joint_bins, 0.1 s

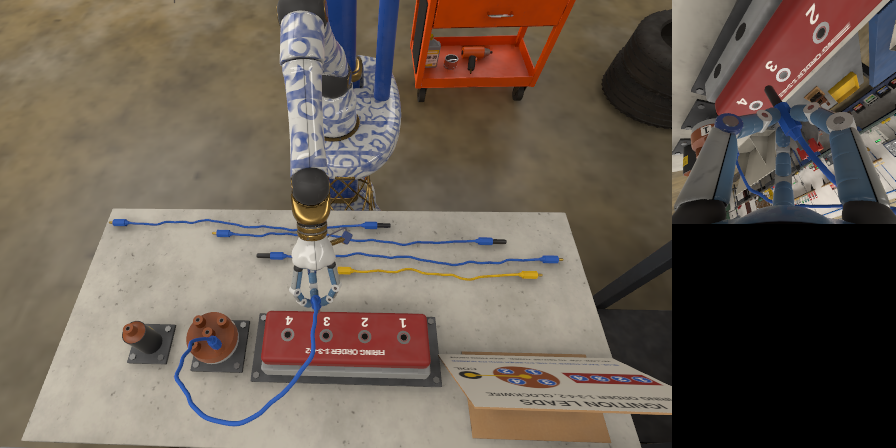R joints 14 27 15 101 -16 18 -2, 663 -14 219, 57 1 -82, 80 22 56, 16, tips 0 -13 145, 16 8 145, -16 8 145. Torso joints 548. Base. Camera 965 66 1014, -52 -5 -85, -3 100 -3

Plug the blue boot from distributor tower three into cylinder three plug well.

124 135 125 120 127 129 130 3 128 128 128 128 128 128 129 128 128 128 128 128 128
